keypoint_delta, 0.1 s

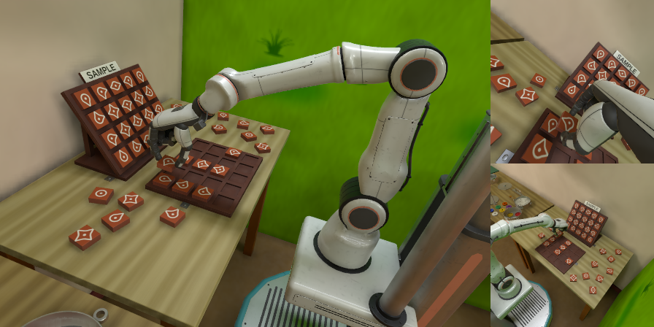R -157 518 771, -6 100 5, -95 -7 29, 26, tips 21 33 176, 21 98 178, 9 64 89, -14 60 80, -31 59 72. Base. Camera 602, 8 55 83, 99 -14 0

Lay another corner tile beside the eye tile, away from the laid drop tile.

R529500550487498507517500498t501513497i501486497m500500500r500500500l501500500
